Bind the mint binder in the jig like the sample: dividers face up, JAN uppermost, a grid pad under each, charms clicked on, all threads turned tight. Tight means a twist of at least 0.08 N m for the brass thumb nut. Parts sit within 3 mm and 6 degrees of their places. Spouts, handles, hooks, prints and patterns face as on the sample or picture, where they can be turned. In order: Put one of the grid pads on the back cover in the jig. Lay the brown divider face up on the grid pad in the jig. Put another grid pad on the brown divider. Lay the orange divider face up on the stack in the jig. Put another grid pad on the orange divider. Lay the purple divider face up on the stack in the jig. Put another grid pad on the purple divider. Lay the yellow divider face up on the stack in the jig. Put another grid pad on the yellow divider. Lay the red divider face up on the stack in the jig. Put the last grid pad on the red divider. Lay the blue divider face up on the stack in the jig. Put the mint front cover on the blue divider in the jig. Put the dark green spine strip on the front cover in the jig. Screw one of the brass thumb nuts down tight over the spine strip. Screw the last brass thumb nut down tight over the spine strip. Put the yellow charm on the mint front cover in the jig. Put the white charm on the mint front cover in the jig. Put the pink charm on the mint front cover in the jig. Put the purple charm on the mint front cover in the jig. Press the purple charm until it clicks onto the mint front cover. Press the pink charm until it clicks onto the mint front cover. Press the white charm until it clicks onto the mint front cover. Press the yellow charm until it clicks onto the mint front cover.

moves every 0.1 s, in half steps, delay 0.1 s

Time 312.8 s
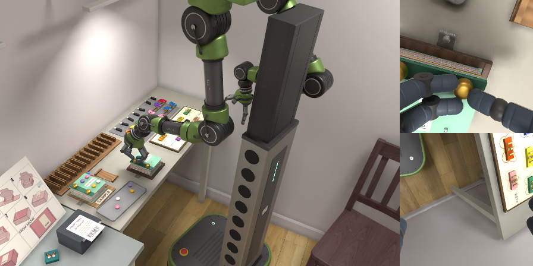C536 R560744638468591526429459557126t500425646i512574647m488574647e631667582 L448777574500600500403500525005t500510626i512484632m488490629e529689523

Lt500509503i500499499m500492502
Lt500511503i500496499m500490502
Lt500511503m500490502
L499502498t500507502m500494501
Lt500503500m500498500
Lt500501500
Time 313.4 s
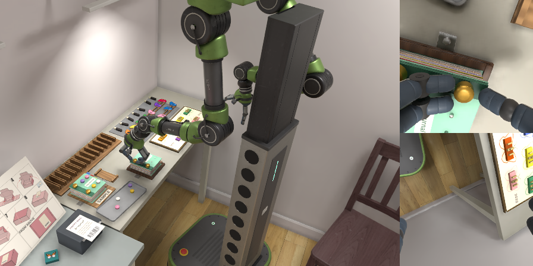C536 R560744638468591526429459557126t500425646i512574647m488574647e631667582 L448778574500600500403500526025t500522630i512480631m488480631e529689523

L500500500500494500500t500499500
L500500500500476500500t500499500
L500500500500452500500
L500500500500424500500
L499500498500404500500
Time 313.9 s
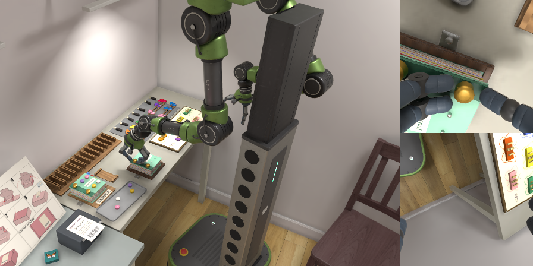C536 R560744638468591526429459557126t500425646i512574647m488574647e631667582 L448778574500600500401500515024t500521630i512480631m488480631e528689523

L499500498500392500500
L497500499498392501500
L499500498498404501500
L499500498498426501500
L500500500498454501500
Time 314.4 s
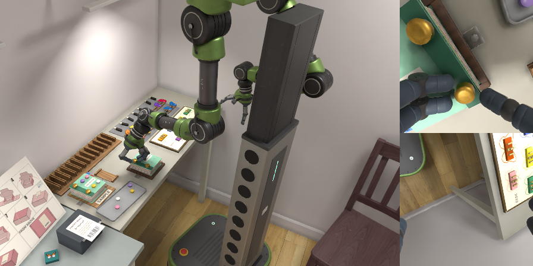C536 R560744638468591526429459557126t500425646i512574647m488574647e631667582 L448779573500600500418500443024t500521630i512480631m488480631e520691528

hold
hold
hold
hold
Lt500498500i500502500m500502500
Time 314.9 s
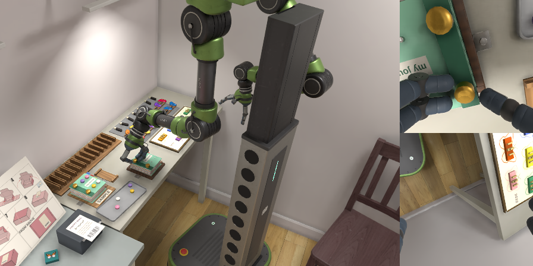C536 R560744638468591526429459557126t500425646i512574647m488574647e631667582 L448779573500600500427500432024t500521630i512480631m488480631e518691529

Lt500495500i500505500m500505500
hold
Lt500495500i500505500m500505500
Lt500498500i500502500m500502500
Lt500497498i500502499m500502499
Lt500495497i500504498m500503498
Lt500496497i500503498
Lt500497499
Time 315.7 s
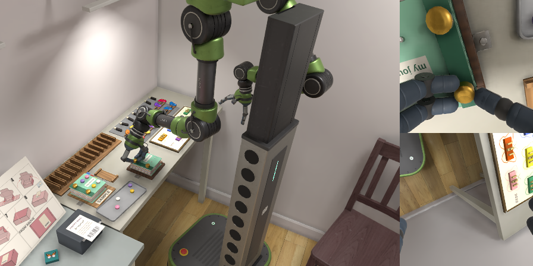C536 R560744638468591526429459557126t500425646i512574647m488574647e631667582 L448779573500600500427500432012t500515629i512485631m488486630e518691529

L500500500500514500500i500504499m500501500
L500498500500534500500t500497499
L500498500500562500500
L500500500500586500500i500504498m500501500
L500500500500604500500t500496498m500502499
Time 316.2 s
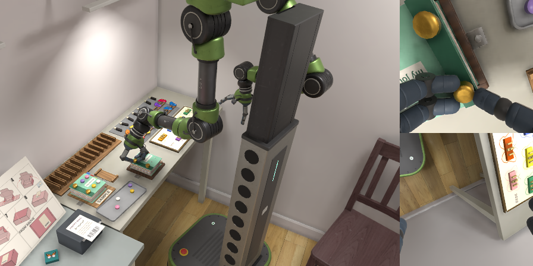C536 R560744638468591526429459557126t500425646i512574647m488574647e631667582 L448779574500600500414500449011t500514629i512485631m488488629e520691528

L503500501501612502500t500496498i500505497
L500498500501602502500t500495497i500506497m500502499
L500498500501586502500t500494497m500503499
L500498500501560502500t500493497i500507497
L499498498i500508496
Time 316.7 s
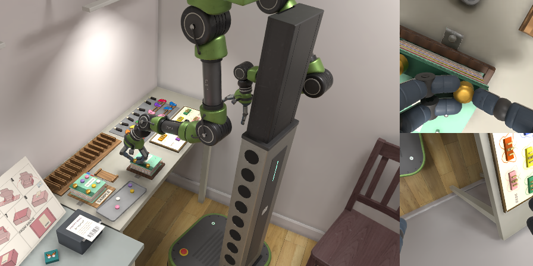C536 R560744638468591526429459557126t500425646i512574647m488574647e631667582 L448779574501600500402501519009t500513628i512485631m488489629e528689523

L499500498501514502500t500493497i500509496m500503499
Lt500494497
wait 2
Lt500496498i500506497m500501499
Lt500499500i500502500m500501500
Lt500501500i500499500m500499500
Lt500503500i500498500m500497500
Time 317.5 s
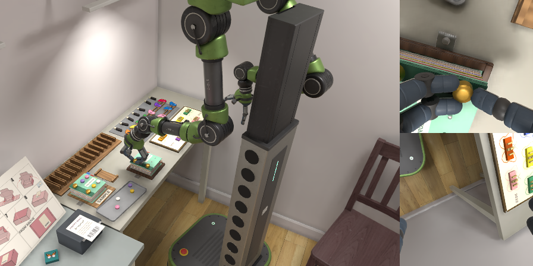C536 R560744638468591526429459557126t500425646i512574647m488574647e631667582 L448779574500600500403500525010t500514629i512484632m488489629e529689523

Lt500504500i500497500m500496500
Li500497500m500496500
Li500497499m500496500
hold
L502496499i500500499m500497501
L502482499i500501500m500498500
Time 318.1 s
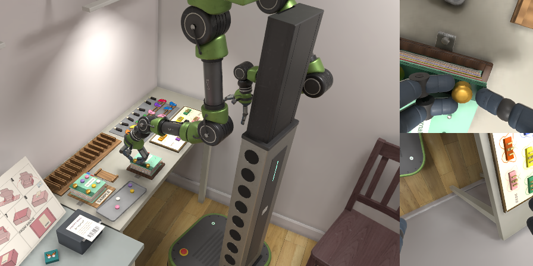C536 R560744638468591526429459557126t500425646i512574647m488574647e631667582 L448779574500600500403500525018t500517629i512480631m488484629e529689523

L501468497500498500500m500499500
L500458490500492500500t500501500m500499500
L502462479500482500500t500502500m500499501
L503480466500468500500
L504498456500458500500m500499501
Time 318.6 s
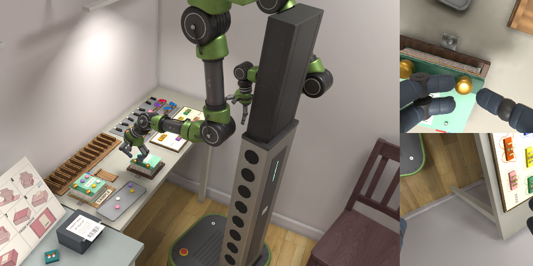C536 R560744638468591526429459557126t500425646i512574647m488574647e631667582 L448773572500600500402500519020t500519629i512481631m488483630e532688521

L503510452500452500500
L504516449500450500500
L505518448500448500500
L504518446498448501500
L505516448498450501500
